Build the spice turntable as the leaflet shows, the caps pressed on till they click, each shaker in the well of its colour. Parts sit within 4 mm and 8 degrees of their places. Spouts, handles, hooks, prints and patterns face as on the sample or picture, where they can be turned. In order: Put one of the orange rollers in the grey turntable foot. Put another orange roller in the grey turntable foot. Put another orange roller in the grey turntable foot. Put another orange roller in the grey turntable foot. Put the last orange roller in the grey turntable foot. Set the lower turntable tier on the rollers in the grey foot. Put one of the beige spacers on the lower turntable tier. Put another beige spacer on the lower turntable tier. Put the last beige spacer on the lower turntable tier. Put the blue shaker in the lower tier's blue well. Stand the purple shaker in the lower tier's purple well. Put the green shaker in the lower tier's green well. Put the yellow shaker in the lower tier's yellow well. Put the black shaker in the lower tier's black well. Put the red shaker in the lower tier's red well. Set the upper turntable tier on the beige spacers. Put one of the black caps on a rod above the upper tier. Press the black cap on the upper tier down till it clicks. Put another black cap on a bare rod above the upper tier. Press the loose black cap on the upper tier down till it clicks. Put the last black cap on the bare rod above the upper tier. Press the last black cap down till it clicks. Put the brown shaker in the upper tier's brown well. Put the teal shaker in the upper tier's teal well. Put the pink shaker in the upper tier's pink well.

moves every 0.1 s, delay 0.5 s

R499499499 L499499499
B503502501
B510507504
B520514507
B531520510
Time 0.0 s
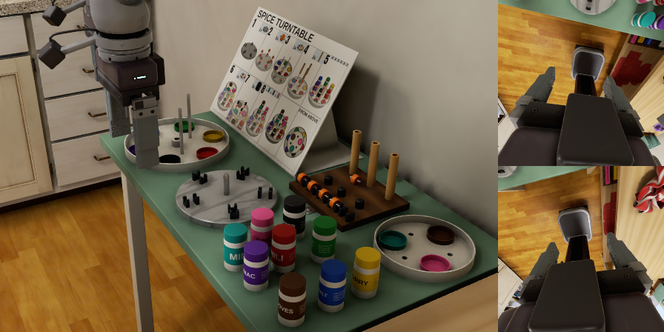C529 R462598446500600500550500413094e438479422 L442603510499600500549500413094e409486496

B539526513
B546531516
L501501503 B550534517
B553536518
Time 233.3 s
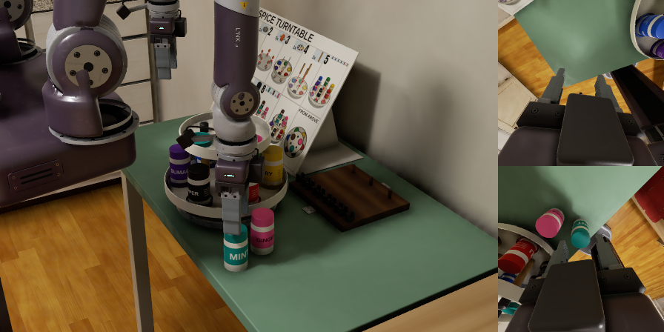C529 R496652482500600500482500402055e489525479 L454628596500600500492500400060e425512572

R499513500
R499508499
R499503499
R499500500
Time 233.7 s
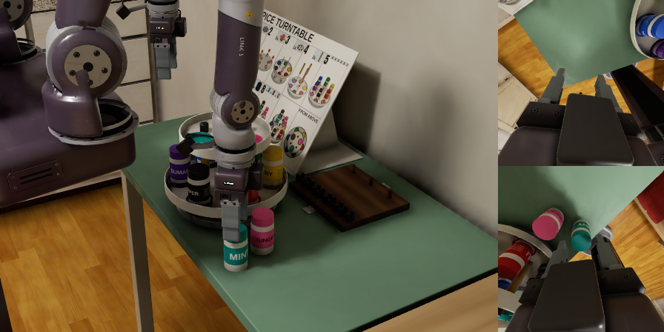C529 R496656482500600501483501401055e492529480 L454628596500600500492500400060e425512572

hold
R499499500500500500480
hold
hold
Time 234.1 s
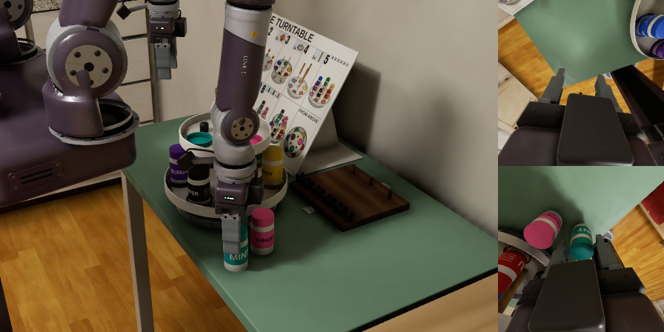C529 R496662482500600501483501401055e495535481 L454628596500600500492500400060e425512572

hold
hold
hold
hold
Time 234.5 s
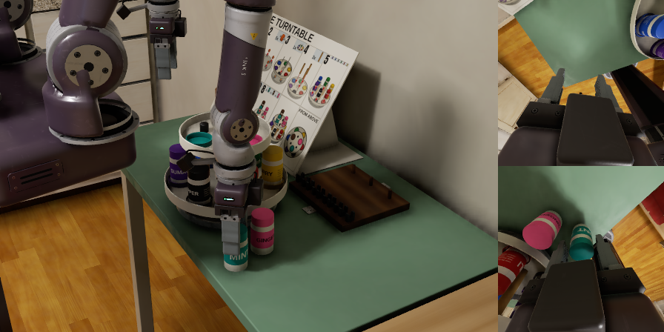C529 R496662482500600501483501401053e495536481 L454628596500600500492500400060e425512572

hold
R499499500
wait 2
R499490500
R499480500
R498469501
R498461503
R497456508
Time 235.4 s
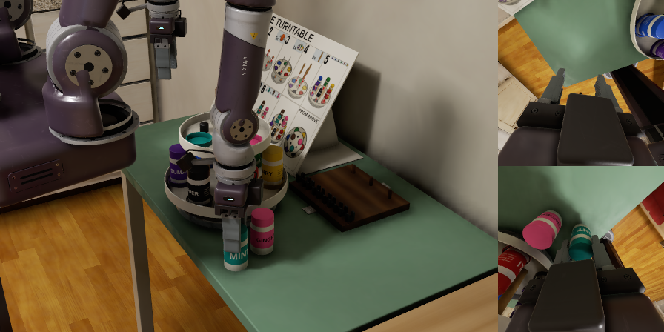C529 R496662483500600501483501401041e495536481 L454628596500600500492500400060e425512572

R495455513
R494467512
R494481509
R495487508500500500500
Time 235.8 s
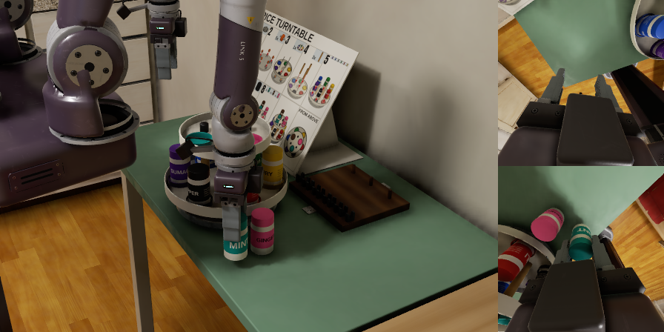C529 R495655483501600501483501401041e491528481 L455628596500600500492500400060e425512572

R496488507
R496487506
R495487508
R494486511
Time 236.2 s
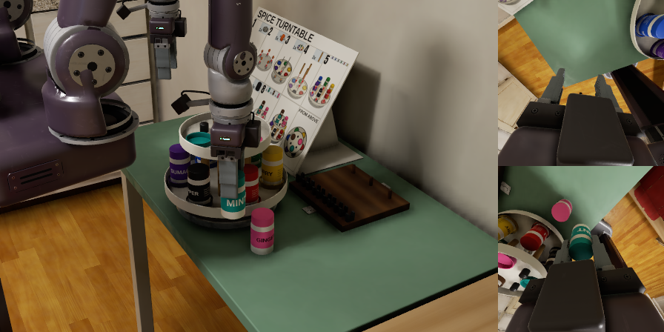C529 R494637487501600501483501401041e486511483 L454628596500600500492500400060e425512572

R493486513e480492499
R493484515
R491481521
R488476530
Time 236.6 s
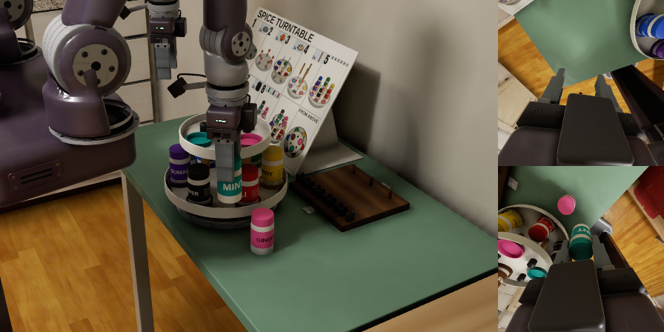C529 R493631490501600500483500401041e482505485 L454628596500600500492500400060e425512572

R485477536
R484481538
R487488534
R490494525
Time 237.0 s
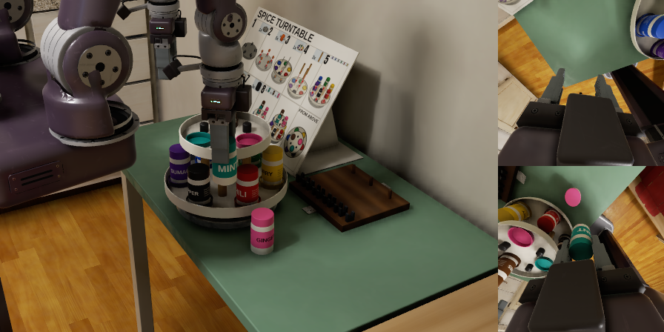C529 R490625496501600500483501401041e473501485 L454629596500600500492500400060e424513572

R492498520
R492500520
R491502522
R490504525501500500500
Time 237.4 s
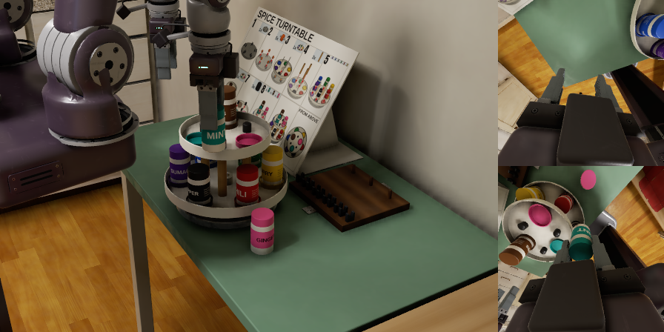C529 R484616510501600500483500401041e462497486 L454628596500600500492500400060e425513572

R491506522
R495507513
R498506505
R499503500
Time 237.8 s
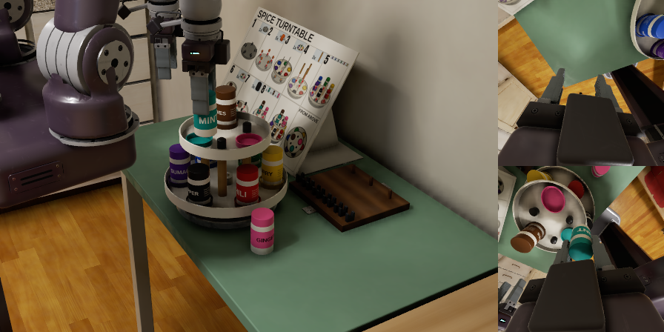C529 R480615521501600500483500401041e460498491 L454628596500600500492500400060e425513572

R500501498
R500500499
hold
hold
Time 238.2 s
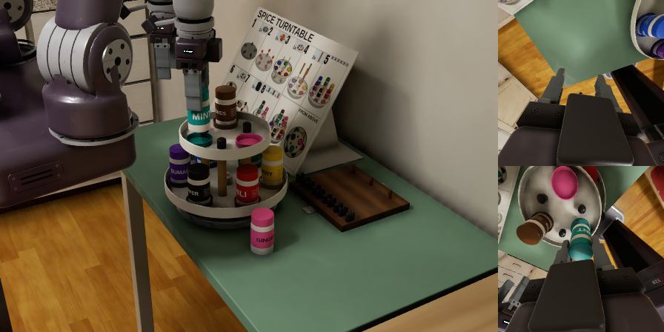C529 R477618529501600501483501401041e460501497 L454629597500600500492500400060e424513572

hold
hold
R499499498
hold
